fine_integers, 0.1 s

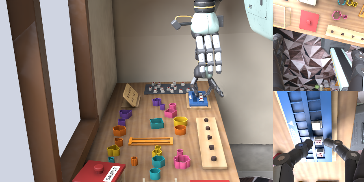R 261 -336 49, 9 0 -100, -98 20 -8, 19, tips 0 -20 145, 23 97 134, 0 17 146, -23 98 133. L 417 357 409, 0 0 -100, 0 -100 0, 126, tips 0 76 145, 23 -74 147, 0 -74 147, -23 -74 147. Base. Camera 688 1465 726, -6 -94 -33, -100 8 -5
26059,-33616,4915,-19416,23786,-788,1933,0,-1960,14518,2303,9739,13370,0,1743,14630,-2303,9800,13325,41705,35659,40877,31411,-2,-23,12610,0,7574,14486,2303,-7409,14653,0,-7409,14653,-2303,-7409,14653,0,0,0

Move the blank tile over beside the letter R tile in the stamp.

26020,-33581,5052,-19419,23790,-787,2015,0,-1950,14526,2303,10108,13049,0,1837,14628,-2303,10185,12942,41715,35654,40873,31405,-3,-34,12610,0,7574,14486,2303,-7410,14652,0,-7410,14652,-2303,-7410,14652,9,7,-3
